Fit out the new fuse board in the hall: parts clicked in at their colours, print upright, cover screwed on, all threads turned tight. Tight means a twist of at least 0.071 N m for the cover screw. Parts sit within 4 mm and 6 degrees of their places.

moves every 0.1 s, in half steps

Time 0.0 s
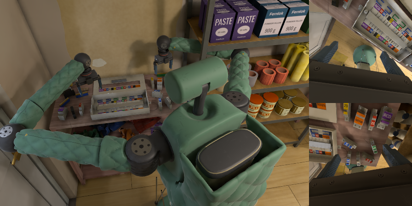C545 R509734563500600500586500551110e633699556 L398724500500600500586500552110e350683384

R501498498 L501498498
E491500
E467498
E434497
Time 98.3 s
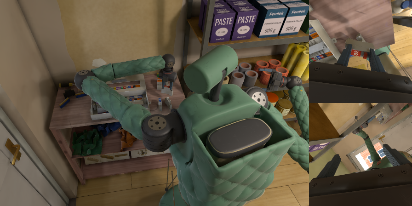C545 R649717516401495513490592463110e708770393 L511750535500600500588500453044e396692484

L353498484500556500500e413492389
L353496484500558500500e419492383
L353498485499558501500e428498383
L354496486500558503500e439500386
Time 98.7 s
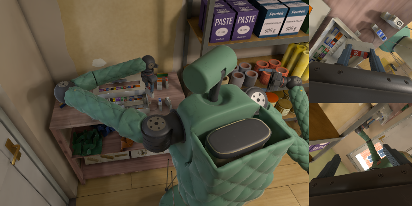C545 R649717516401495513490592463110e708770393 L481750532501600500562499422044e378691459

L353498485500558503500e444498386
L356498485500556500500e453496389
L369498486500552500500e466500402
L397498489500540500500e475502426
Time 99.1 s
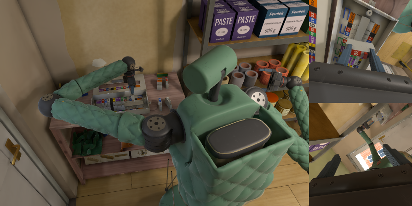C545 R649717516401495513490592463110e708769393 L451750530501600499527499404044e368690435

L434498492501526501500e489498460
L472498497501514501500e497500486
L493496499
hold
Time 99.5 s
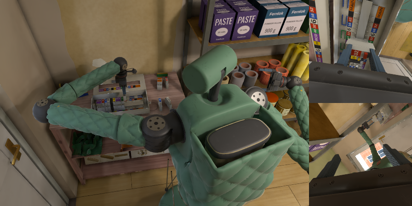C545 R649717516401495513490592463110e708769393 L442750529500600500515500401044e366690429

hold
hold
hold
L501512499
L501530499500498500500
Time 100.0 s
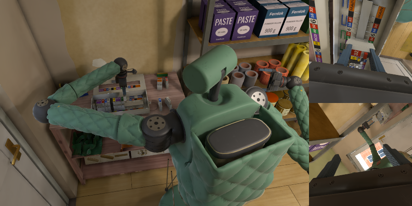C545 R649717516401495513490592463110e708769393 L442752529500600500515500401044e366690429

L501554499
L499564499
L497560497
L497546497501500501500
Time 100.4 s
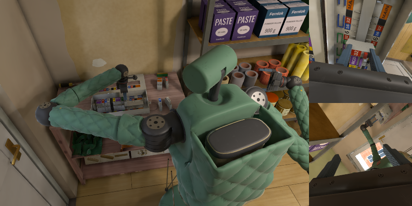C545 R649717516401495513490592463110e708769393 L442765529500600499516499401044e367696429

L497534497e501510504
L497524497e501504504
L497518497
L500516497
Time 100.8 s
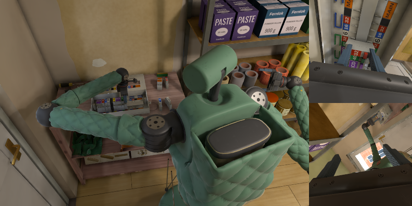C545 R649717516401495513490592463110e708769393 L442770529500600500516500401044e367698429

L500518497
L500520497
L500524497
L500528497
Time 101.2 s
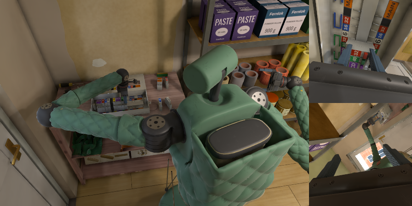C545 R649717516401495513490592463110e708769393 L442771529499600500516500401044e367699430

L500530497
hold
hold
hold
L500516497
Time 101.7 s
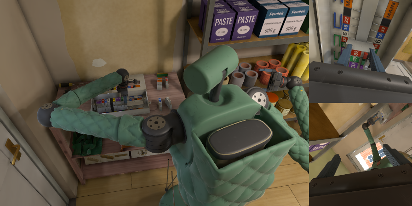C545 R649717516401495513490592463110e709769394 L442771529499600500516500401044e367699430

L500504497501500499511
L500500497
hold
L501500496500500500500
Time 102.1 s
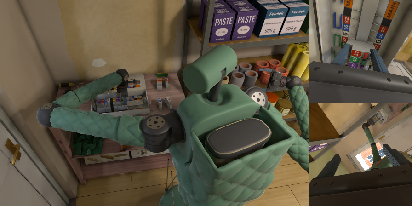C545 R649717516401495513490592463110e709769394 L442772529500600500516500401055e367699430

L501492496
L501476496
L501462499
L510448499
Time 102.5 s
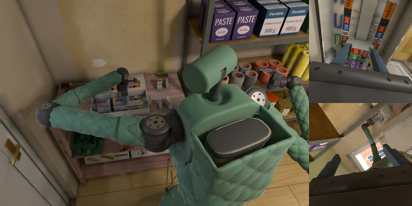C545 R649717516401495513490592463110e708769393 L442768529499600500516500401055e367698429

L525444497500498500509e504476518
L561462496501494499500e512482541
L595484497500490500500
L620496494499488499500
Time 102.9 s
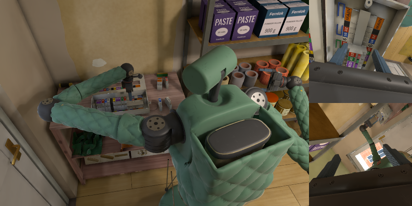C545 R649717516401495513490592463110e709770393 L454760529500600500519500402064e369695437

L629496497499486499500
L634500494501486499500e547512602
L640500494501488499500e554510609
L634498494501488499500e563510609
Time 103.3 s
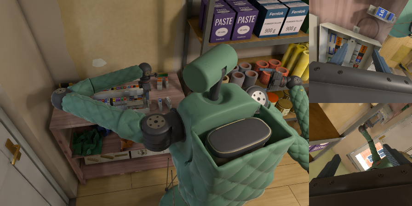C545 R649716516401495513490592463110e708768393 L482760528500600500529500404064e378696458

L632500494499486499500e568514610
L630494496500486497500e573508605
L619500495501488499500e575512597
L589496494501492499500
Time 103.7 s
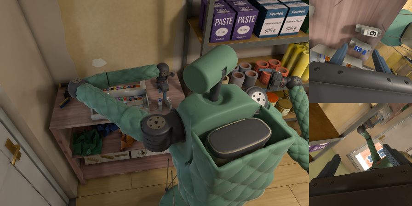C545 R649717516401495513490592463110e708769393 L509760528500600500538500408064e393698480

L557498495
L523498495500498500500
L506498497500498500500
hold
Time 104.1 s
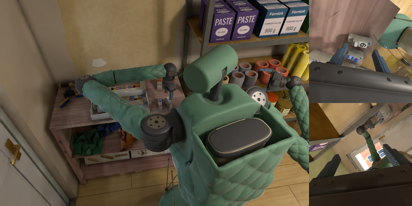C545 R649717516401495513490592463110e708769393 L517760527500600500540500408064e398699486

L499498499
L500500497
L496512496
L493528496
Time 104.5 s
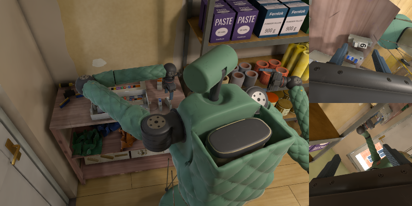C545 R649717516401495513490592463110e708769393 L517761528500600500540500409064e398700486

L493548496
L494556497500502500493
L497540497
L499518499501500499468
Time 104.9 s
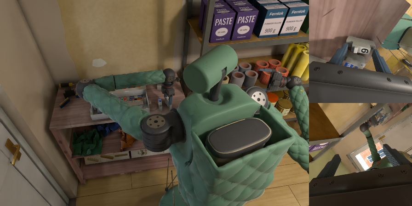C545 R649717516401495513490592463110e708769393 L516771527500600500540500408062e398706484

hold
L500500497
hold
L500498497
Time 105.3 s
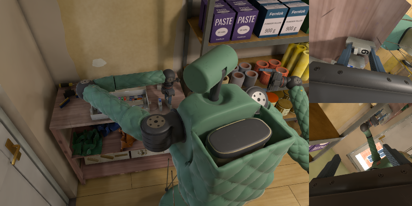C545 R649717516401495513490592463110e708769393 L516772527501600500540500408044e398707484

L499482499
L499458499
L499420499
L497396497500496500500e501440507
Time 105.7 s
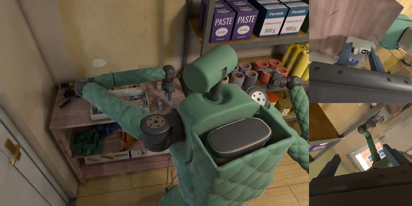C545 R649717516401495513490592463110e708769393 L516761528501600500540500408044e397703484

L486406497500482500500e494444497
L469436497500464500500e482462481
L445468498500438500500
L425488501500414500500
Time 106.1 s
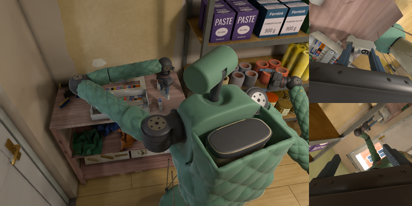C545 R649717516401495513490592463110e708770393 L508750528500600501568500427044e393694480

L415496502500402500500
L411500501500396500500
L415498499500398500500e455498435
L415496502500396500500
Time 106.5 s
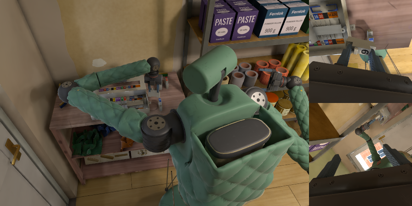C545 R649717516401495513490592463110e708770393 L490750528500600500600500494044e382695466

L414496503500396500500
L414498501500398500500
L412498499501396501500e467500435
L412498499501396501500e471496439
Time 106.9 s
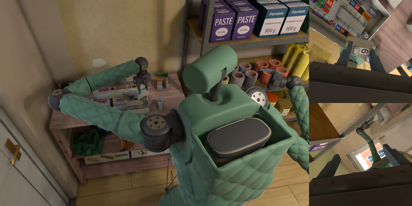C545 R649717516401495513490592463110e708769393 L472750529499600501577500563044e375695451

Re503498506 L414498501500396500500e475498440
L414496501500396500500e478502443
L417492501500400500500e479496445
L424502499500408500500e482506450
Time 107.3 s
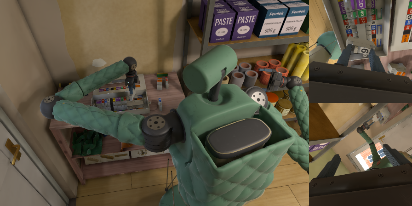C545 R649717516401495513490592463110e708769393 L454750529500600500514500599044e369694438

L441498499501428501500e489500466
L462498498501454501500
L483496500500478500500
hold
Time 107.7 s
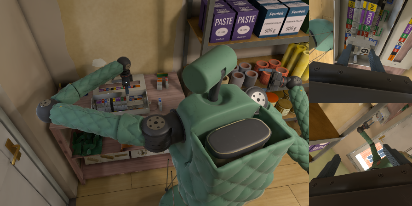C545 R649717516401495513490592463110e708769393 L447750530500600500485500599044e367694432

L500498497
hold
L500500497
L500512497501500501500
L503528497500500503500
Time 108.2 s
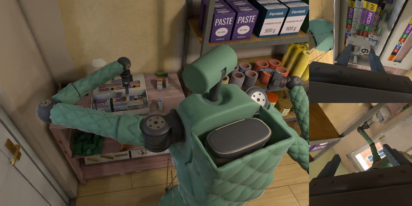C545 R649717516401495513490592463110e708769393 L447751530499600500485500599044e367695433

L503546497
L500556497
L497554497
L494544497
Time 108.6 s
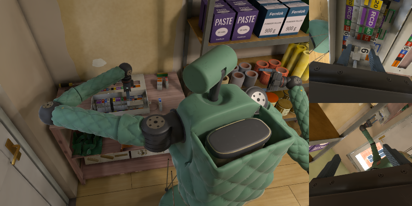C545 R649717516401495513490592463110e708769393 L447762530498600499485500599044e368700433

L497534497
L497526497e500510500
L497518497e503500506
L499516499e501502504
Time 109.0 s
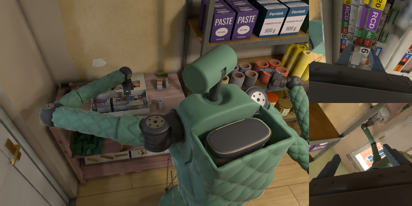C545 R649717516401495513490592463110e708769393 L446769530498600500485500599044e368702433

L500516497
L500520497
L499522496
L499528496
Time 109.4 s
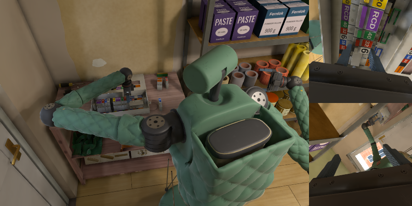C545 R649717516401495513490592463110e708769393 L447770530498600500485500599044e368702433

L499530496
hold
hold
L499516496
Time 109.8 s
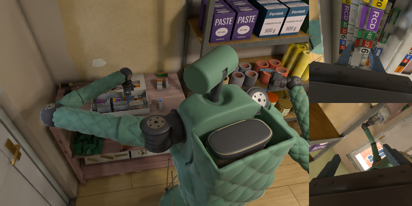C545 R649717516401495513490592463110e708769394 L447770530498600500485500599044e368703433

L499504496500500500511
L499502496
hold
hold
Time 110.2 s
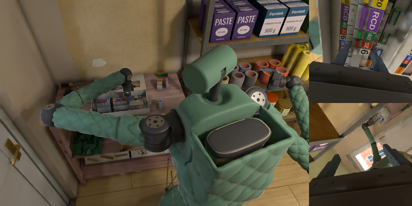C545 R649717517401495513490592463110e708769394 L446771530498600500485500599055e368703433

L501490496
L501476496
L500462497500502500500
L506452497500512500500
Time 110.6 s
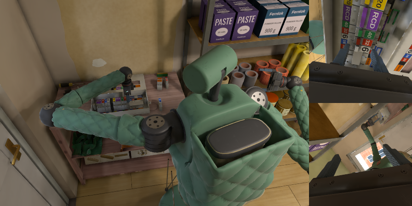C545 R649717516401495513490592463110e708769393 L447767529498600500485500599055e368701433

L514452497499526499509
L533470496499552499500e505484523
L550488493501576499500e508490528
L558496493501592499500e512496535
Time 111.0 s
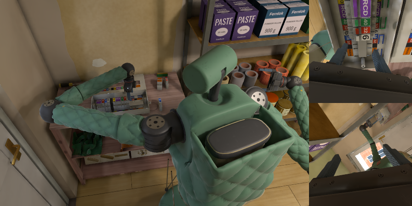C545 R649717516401495513490592463110e708769393 L451761529498600500513500599064e369698436

L559498492500598500500e515500541
L565500492499604499500e517502545
L562500492499602499500e519500548
L562496492500602500500e519494548
